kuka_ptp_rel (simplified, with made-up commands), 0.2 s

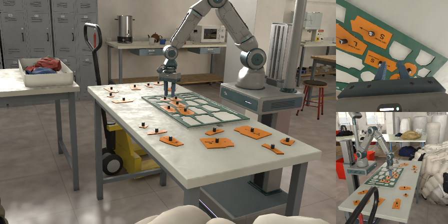R joints 17 33 1 115 -3 33 -46, 491 -131 885, -3 -2 -100, 53 -85 0, 32. Torso joints 535. Base. Camera 1275 1430 1329, -43 -85 -30, -90 44 4

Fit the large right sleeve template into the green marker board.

PTP_REL {A1 1.96, A2 4.77, A3 0.82, A4 -10.82, A5 -2.85, A6 6.75, A7 -6.22}
